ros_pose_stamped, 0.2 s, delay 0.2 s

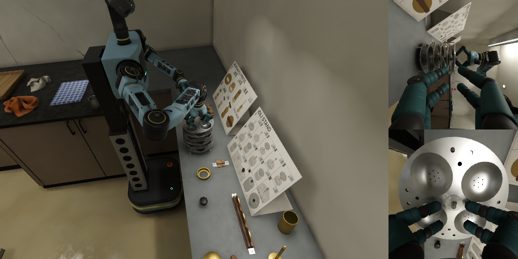R 364 -246 173, 0 0 -100, 99 17 0, 34, tips 19 -25 109, 19 25 109, -19 25 109, -19 -25 109. L 342 24 182, 18 -98 -5, -1 -5 100, 15, tips 19 15 131, 19 -16 131, -19 -16 131, -19 15 131. Base. Camera 256 -1080 945, 7 72 -69, 99 -14 -5
right_pose: {position: {x: 0.3636, y: -0.2461, z: 0.1730}, orientation: {x: -0.646, y: -0.763, z: -0.001, w: 0.000}}
right_gripper: {position: 0.0340}
right_thumb: {thumb_x: 0.0186, thumb_y: -0.0250, thumb_z: 0.1093}
right_index: {index_x: 0.0186, index_y: 0.0251, index_z: 0.1093}
right_middle: {middle_x: -0.0186, middle_y: 0.0247, middle_z: 0.1093}
right_ring: {ring_x: -0.0186, ring_y: -0.0246, ring_z: 0.1094}
left_pose: {position: {x: 0.3416, y: 0.0244, z: 0.1819}, orientation: {x: 0.723, y: 0.061, z: 0.069, w: 0.685}}
left_gripper: {position: 0.0148}
left_thumb: {thumb_x: 0.0188, thumb_y: 0.0154, thumb_z: 0.1310}
left_index: {index_x: 0.0186, index_y: -0.0156, index_z: 0.1309}
left_middle: {middle_x: -0.0186, middle_y: -0.0158, middle_z: 0.1311}
left_ring: {ring_x: -0.0186, ring_y: 0.0152, ring_z: 0.1315}
base: {forward: 0.0000, left: 0.0000, turn_left: 0.000}

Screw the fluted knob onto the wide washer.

right_pose: {position: {x: 0.3655, y: -0.2518, z: 0.2051}, orientation: {x: -0.646, y: -0.763, z: -0.001, w: 0.000}}
right_thumb: {thumb_x: 0.0186, thumb_y: -0.0257, thumb_z: 0.1096}
right_index: {index_x: 0.0186, index_y: 0.0256, index_z: 0.1091}
right_middle: {middle_x: -0.0186, middle_y: 0.0244, middle_z: 0.1093}
right_ring: {ring_x: -0.0186, ring_y: -0.0243, ring_z: 0.1094}
left_pose: {position: {x: 0.3416, y: 0.0245, z: 0.1819}, orientation: {x: 0.723, y: 0.061, z: 0.069, w: 0.685}}
left_thumb: {thumb_x: 0.0189, thumb_y: 0.0160, thumb_z: 0.1311}
left_index: {index_x: 0.0186, index_y: -0.0153, index_z: 0.1308}
left_middle: {middle_x: -0.0186, middle_y: -0.0155, middle_z: 0.1311}
base: {forward: 0.0000, left: -0.0001, turn_left: 0.000}
